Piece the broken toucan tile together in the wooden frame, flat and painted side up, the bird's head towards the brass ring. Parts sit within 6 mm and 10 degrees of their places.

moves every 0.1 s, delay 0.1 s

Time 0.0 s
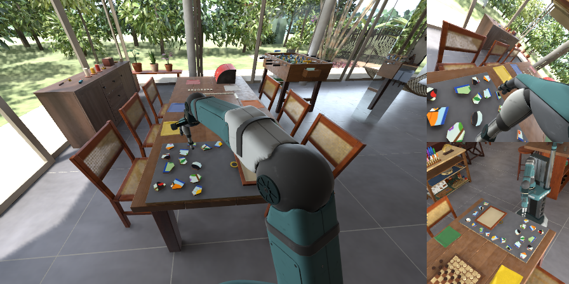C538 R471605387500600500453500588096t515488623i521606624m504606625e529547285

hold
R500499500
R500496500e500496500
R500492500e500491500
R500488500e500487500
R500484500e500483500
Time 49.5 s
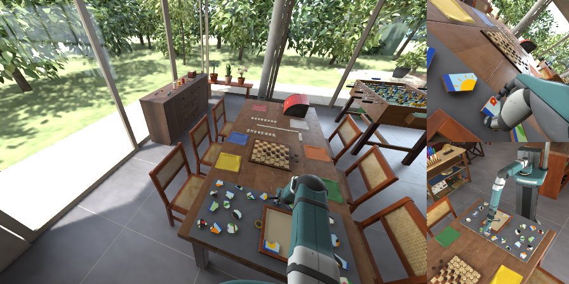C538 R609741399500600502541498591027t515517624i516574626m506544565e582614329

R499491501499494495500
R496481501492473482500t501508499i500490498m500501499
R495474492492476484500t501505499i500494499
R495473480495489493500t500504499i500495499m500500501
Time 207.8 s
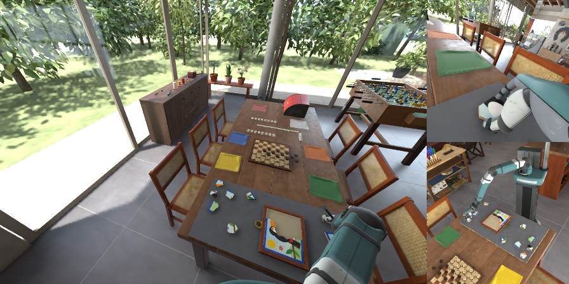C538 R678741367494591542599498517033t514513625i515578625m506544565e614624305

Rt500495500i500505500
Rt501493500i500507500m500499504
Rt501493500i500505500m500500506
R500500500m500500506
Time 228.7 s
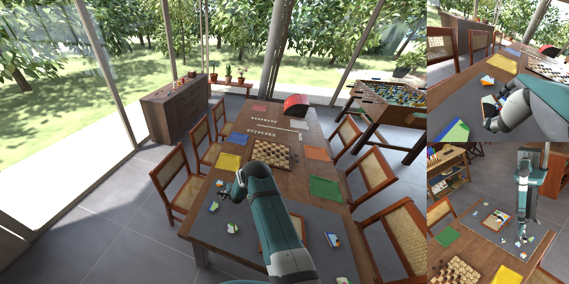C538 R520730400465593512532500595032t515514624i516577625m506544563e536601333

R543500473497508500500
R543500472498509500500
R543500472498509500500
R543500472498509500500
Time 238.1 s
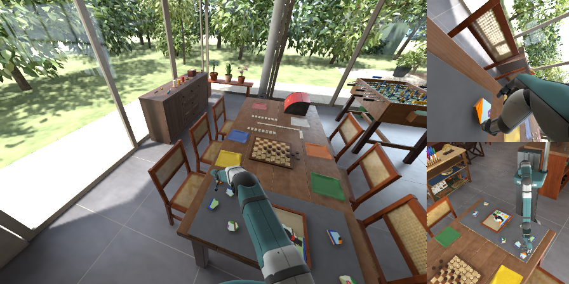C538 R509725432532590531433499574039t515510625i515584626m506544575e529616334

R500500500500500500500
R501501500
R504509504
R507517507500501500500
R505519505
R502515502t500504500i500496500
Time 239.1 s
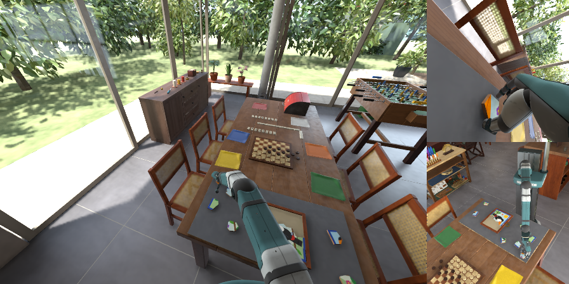C538 R511734434532590530433499574035t515513625i515582626m506544574e530626335

Rt500504500i500495500
Rt500504500i500494500
Rt500501500i500498500
Rt500504499i500495499
Rt501509499i501491498m500500497
R500500500499501501500t501511498i501490498
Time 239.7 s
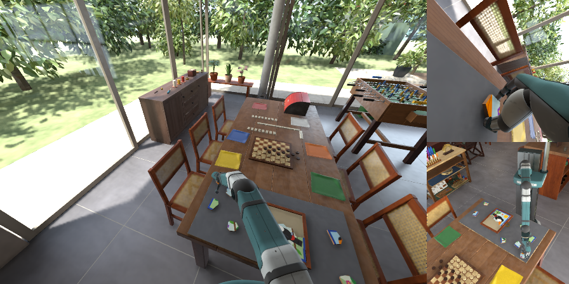C538 R511734434532590530433499574029t515516624i515576626m506544574e530627335

R501499501496506505500m500500497
R501499502493513510500t501512498i501490498m500500497
R502499503491520515500t501511499m500500497
R503499503489526519500m500500497
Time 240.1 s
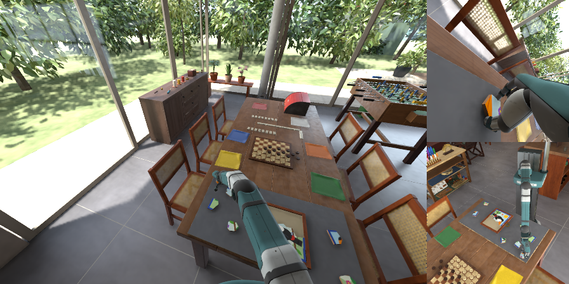C538 R511734434526594520443498582028t515517624i515575625m506544569e530628335

R504499502490528521500
R504499501493529521500m500500497
R504500501496529521500
R504500500498529521500m500500497
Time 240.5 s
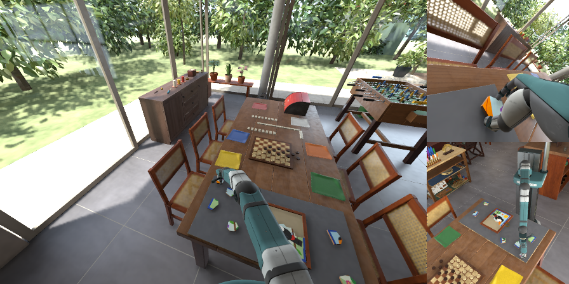C538 R512734434500600502482498598027t515517624i515575625m506544566e532630335

R504501499500528522500
R504501499503528523500
R504501498504523520500i501490499m500501499
R503501498504517516500t501507499i501493499
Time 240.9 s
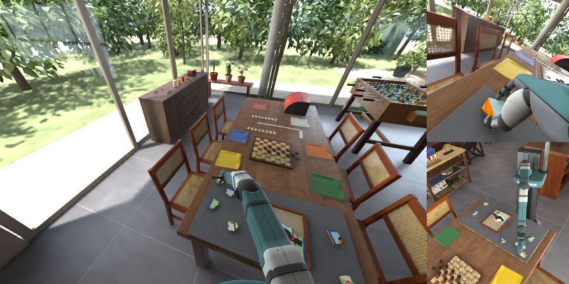C538 R512734434470595509523498597026t515518624i515574625m506544564e534628336

R502501499503510509500t500502500i500498500
Rt500499500i500501500m500499501
Rt500496500i500503500
R500500500500500500500t500494500i500505500
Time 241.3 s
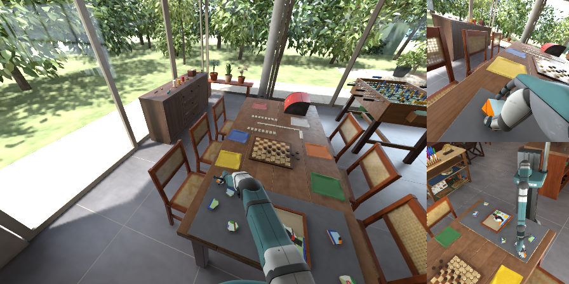C538 R512734434461591516535498594028t515517624i515576625m506544564e535626336

Rt500492500i500508500m500500505
Rt500492500i500506500m500500506
Rt500494500m500500506
Rt500499500m500500505
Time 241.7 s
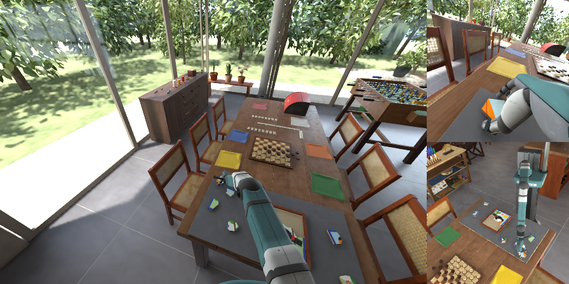C538 R512734434461591516535499594039t515509624i515583625m506543569e535626336

R500499500t500501500m500500504
R500497500
R500489500500498498500
R500483500500496496500m500500501
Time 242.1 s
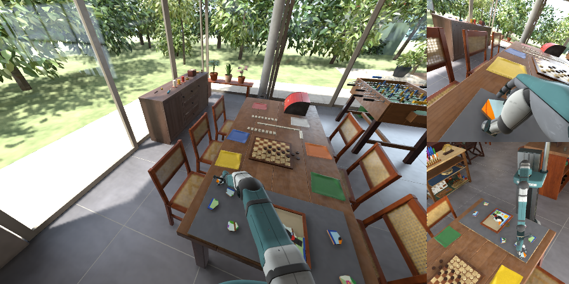C538 R512733434461591516535498594039t515509624i515583625m506543573e535626336

R499486500499491491500
R498494501499485486500
R496498501499479481500
R496498501499475479500
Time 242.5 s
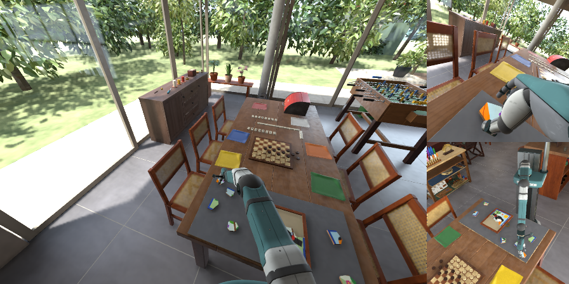C538 R512729434474596510518495598039t515509624i515583625m506543574e535621336

R496494500499475479500
R497491500499476481500
R497491500499481485500
R498493500499486489500
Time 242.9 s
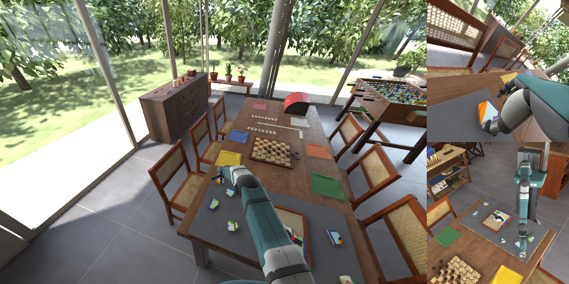C538 R512726434501600504481496598039t515509624i515583625m506543574e533621335

hold
R500499500500498498500
hold
R500500500500500500500
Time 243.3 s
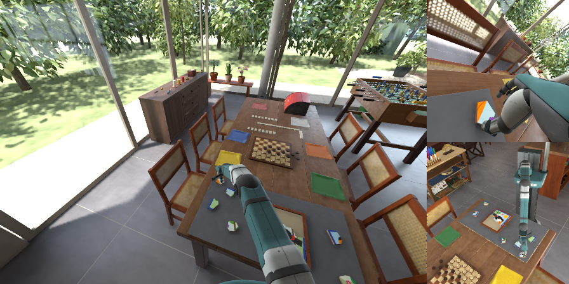C538 R512725434508600504472499596039t515509624i515583625m506543574e532621335

R500501499
R502509499500499499500
R505517499501497498500
R504519500501498498500
R502516499t500504500i500497500
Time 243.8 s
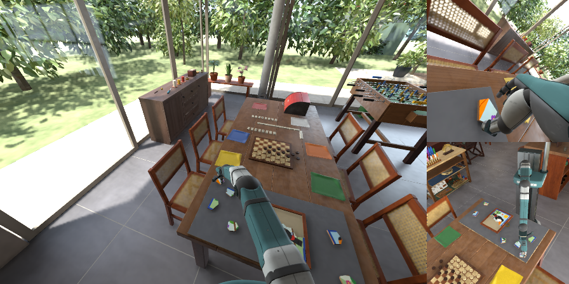C538 R513728434509599504470499595039t515509624i515583625m506543574e533624335

R500511500i500495500m500500499
R500507500t500504500m500501500
Rt500504500i500495500
Rt500504500i500495500m500500501
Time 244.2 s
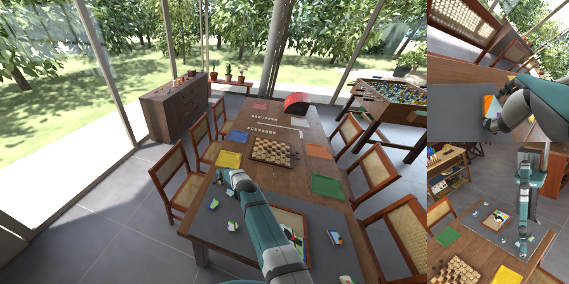C538 R513734434510599505469499595034t515513624i516579625m506544574e533629335

Rt500504500i500495500
Rt500501500i500499500
Rt500505500i500496500m500500498
Rt501509499i501492499m500500497
Rt501510499i501490499m500500497
R500499500t501512498i501488498m500500497
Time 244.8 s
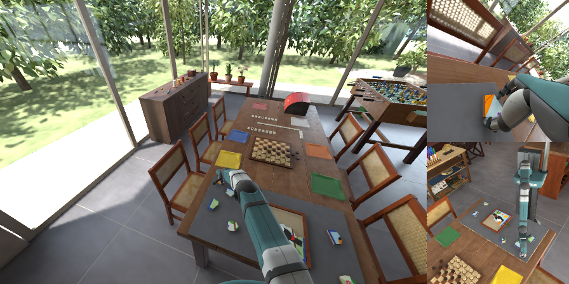C538 R513734434510599505469498595029t515516625i515576625m506544573e533629335

R500490500500501501500m500500497
R502481499499502501500m500500497
R508474494499503501500m500500497
R516474486499503500500
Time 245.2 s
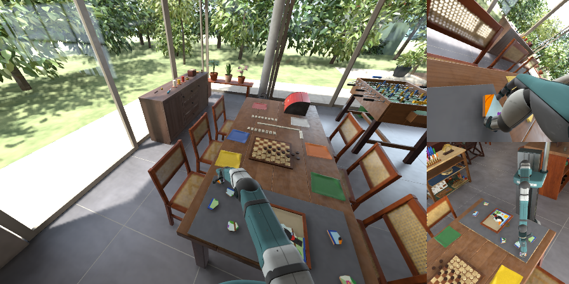C538 R514730434509600504471499596028t515517624i515575625m506544569e533625335

R527482477498504500500m500500497
R537492470498505499500
R541498466497505499500m500500497
R542500465497506499500
